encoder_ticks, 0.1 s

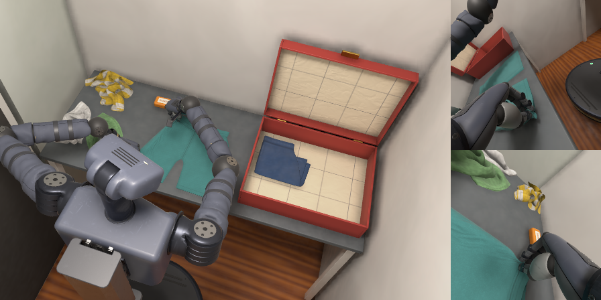R joints 69 0 -71 49 67 -53 -25, 670 93 41, 16 -8 -98, 41 91 0, 0, tips 15 37 125, 22 52 126, 1 51 126, -13 47 122, -28 49 109. L joints 65 66 -85 120 97 -50 -41, 391 175 40, 0 0 -100, -8 100 0, 0, tips 14 -43 124, 26 -51 125, 5 -55 126, -13 -47 122, -28 -48 109. Torso joints 654. Base. Camera -348 -343 1484, 54 11 -83, 30 -95 7
2836,2044,1243,2608,2808,1450,1766,0,15,37,125,22,52,126,1,51,126,-13,47,122,-28,49,109,2793,2803,1085,3417,3147,1483,1581,0,14,-43,124,26,-51,125,5,-55,126,-13,-47,122,-28,-48,109,654,0,0,2048

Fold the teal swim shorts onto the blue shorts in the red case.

2855,2017,1207,2592,2808,1471,1773,0,19,72,107,19,32,117,5,39,120,-12,47,122,-28,48,109,2792,2834,1095,3412,3182,1470,1537,0,20,-74,107,20,-36,118,5,-43,120,-13,-47,121,-27,-49,109,653,0,0,2048
